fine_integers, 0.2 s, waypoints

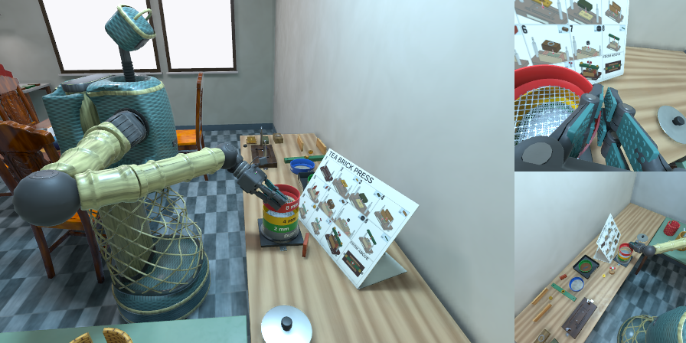R 672 -435 181, 77 -29 -57, -33 -94 3, 5. Camera 633 -1196 689, -4 89 -46, 100 4 -1
67186,-43483,18139,25981,-4160,13555,525

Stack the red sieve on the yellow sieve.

67256,-43042,16737,25546,-3587,13135,0
